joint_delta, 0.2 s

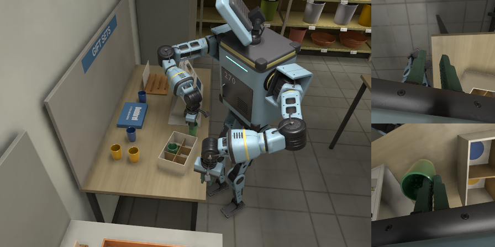R joints 95 17 -107 110 -98 76 -40, 334 -33 105, -3 -4 -100, 72 70 -5, 5. L joints 107 52 -113 90 95 -73 -105, 494 346 158, 0 0 -100, 63 -78 0, 24. Torso joints 511. Base. Camera 964 920 1162, -39 -63 -67, -86 51 2

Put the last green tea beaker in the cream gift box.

R551506527520556523504495 L501501500501500499500500 B500500500
